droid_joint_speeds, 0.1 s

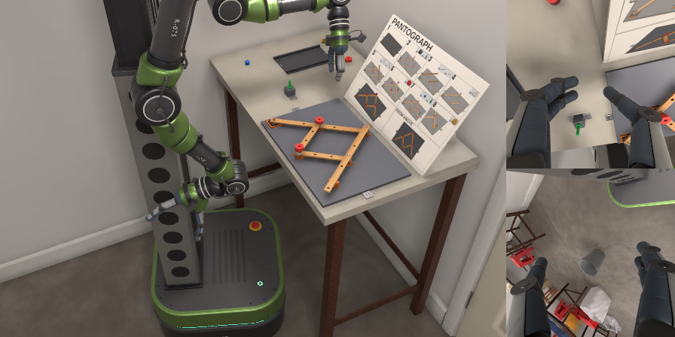R joints -14 -29 63 11 -105 14, -82 -238 718, -52 -11 -85, 85 -6 -52, 126, tips 0 -75 146, 12 74 147, -12 74 147. L joints 11 -2 92 40 -97 83, 442 220 888, 0 -1 -100, 2 -100 1, 36, tips 0 28 145, 12 -26 147, -12 -26 146. Torso joints 779. Base. Camera 125 -1244 1869, 2 73 -69, 100 -6 -4

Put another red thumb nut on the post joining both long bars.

[-0.02, 0.00, 0.00, 0.02, 0.00, 0.01, 0.00, 0.000, 0.000, 0.000, 0.000, 0.000, 0.000, 0.000, 0.000, 0.000, 0.47, 0.08, -0.08, -0.05, 0.73, 0.88, 0.71, 0.000, 0.000, 0.000, 0.000, 0.000, 0.000, 0.000, 0.000, 0.000, 0.000, 0.000, 0.000, 0.00]
